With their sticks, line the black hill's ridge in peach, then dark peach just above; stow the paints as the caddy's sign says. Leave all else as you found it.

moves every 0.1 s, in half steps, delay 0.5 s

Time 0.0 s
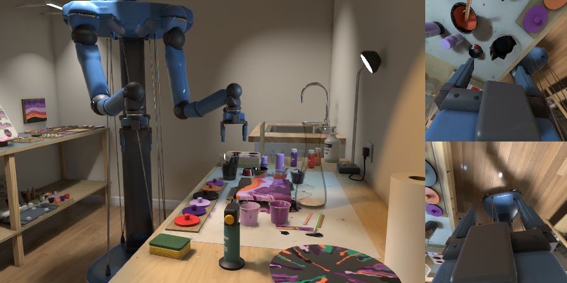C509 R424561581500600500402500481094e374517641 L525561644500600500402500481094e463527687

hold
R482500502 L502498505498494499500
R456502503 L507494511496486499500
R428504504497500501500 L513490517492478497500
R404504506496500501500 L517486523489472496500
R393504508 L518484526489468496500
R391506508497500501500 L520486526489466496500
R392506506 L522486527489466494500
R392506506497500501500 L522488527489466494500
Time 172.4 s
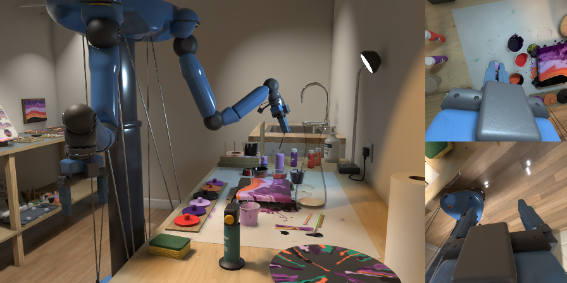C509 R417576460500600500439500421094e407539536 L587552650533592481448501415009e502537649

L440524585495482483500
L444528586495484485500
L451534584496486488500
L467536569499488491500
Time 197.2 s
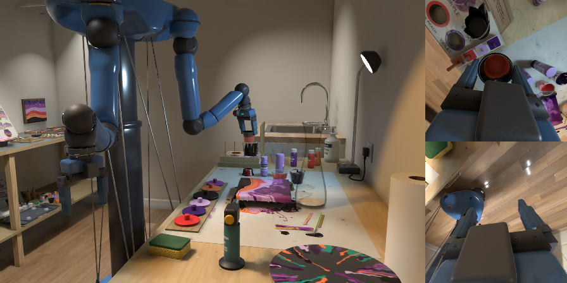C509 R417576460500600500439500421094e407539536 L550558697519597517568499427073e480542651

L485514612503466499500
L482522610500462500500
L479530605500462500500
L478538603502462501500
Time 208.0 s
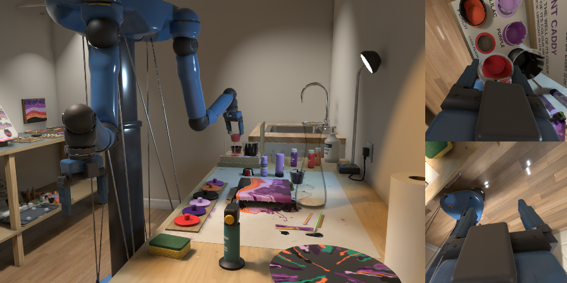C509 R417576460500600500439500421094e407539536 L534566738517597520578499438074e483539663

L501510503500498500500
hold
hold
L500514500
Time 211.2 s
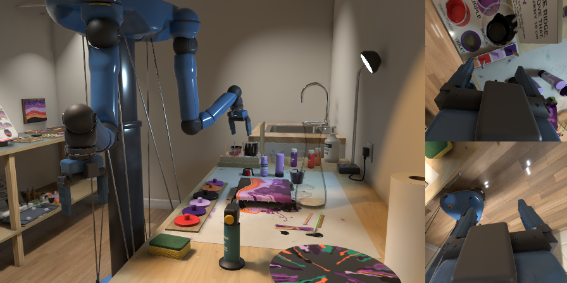C509 R417576460500600500439500421094e407539536 L543562699519597518574498433094e474542647

L558516404498508499500
L558516404500508500500
L558518404500508500500
L560520405500508500500
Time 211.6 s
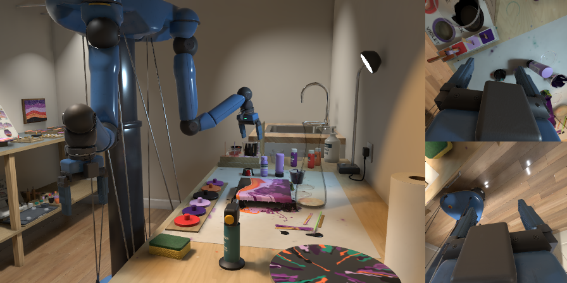C509 R417576460500600500439500421094e407539536 L555564678519596518570499429094e475542646

L559522407500508500500
L559522407498508499500
L559524407498508499500
L560528409500508500500
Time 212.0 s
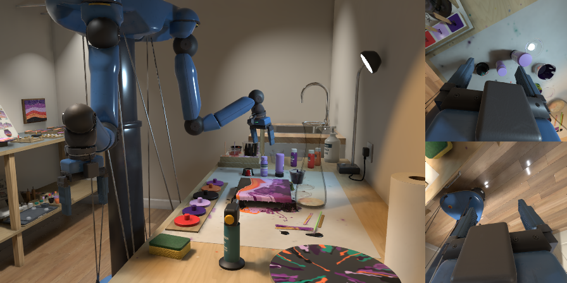C509 R417576460500600500439500421094e407539536 L565567660520596517566500425094e479542645

L561534414500510500500
L559540419500510500500
L546544442
L533542467498504499500
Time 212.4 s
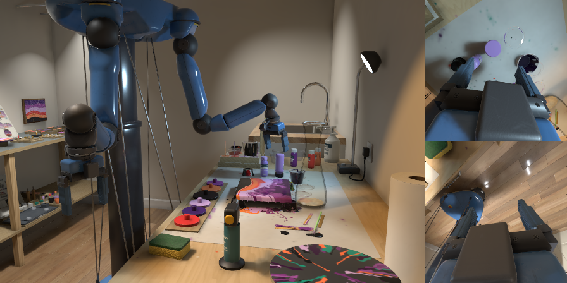C509 R417576460500600500439500421094e407539536 L580573637521597516562500421094e492540641

L516526486
hold
L500500500
hold
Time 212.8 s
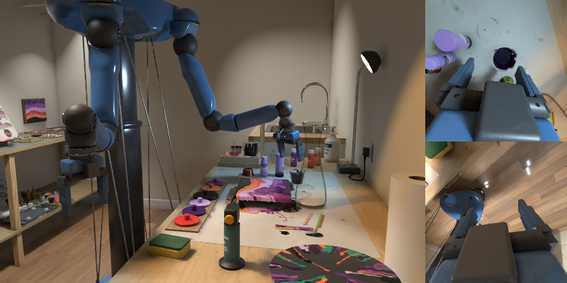C509 R417576460500600500439500421094e407539536 L592581621521596516557501418094e504535634

L502502501500500500497
L503514503500500500496
L507526505
L506532506
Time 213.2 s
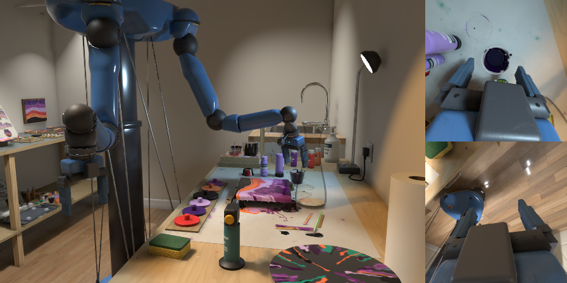C509 R417576460500600500439500421094e407539536 L594584619521597515556500417094e505535634

L508534507500500500497
L507534505
L505528504500500500497
L503516503
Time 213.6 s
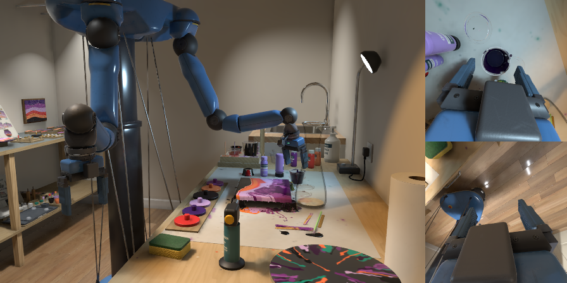C509 R417576460500600500439500421094e407539536 L595587620521597515556500417090e506535634

L502504501501500498497
hold
L498498499500500500497
hold
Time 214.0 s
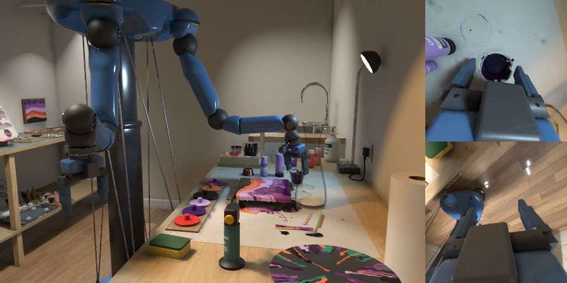C509 R417576460500600500439500421094e407539536 L596594621521597515556501417084e507534634

L500500500500500500497
hold
L500500500500500500497
hold
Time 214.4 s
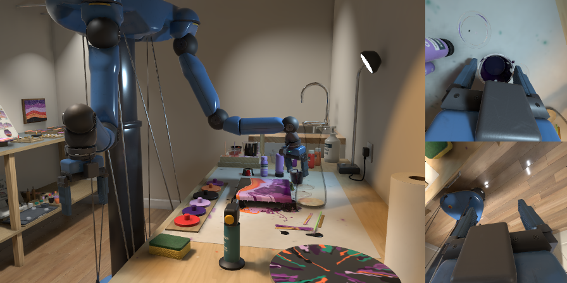C509 R417576460500600500439500421094e407539536 L596595621522596515556500417078e507534634

hold
hold
L499476502
L498448506
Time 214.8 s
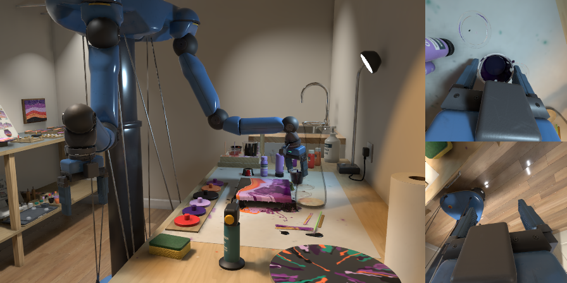C509 R417576460500600500439500421094e407539536 L596595621522596515556500417074e507534634

L491424518
L481412534500502500500
L475412551
L472418560500502500500
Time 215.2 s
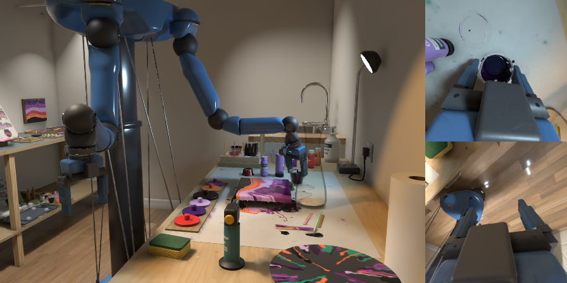C509 R417576460500600500439500421094e407539536 L596593621521596515556501417073e507534634

L467426569499502502500
L462436576499504502500
L459452585
L456468593502502501500
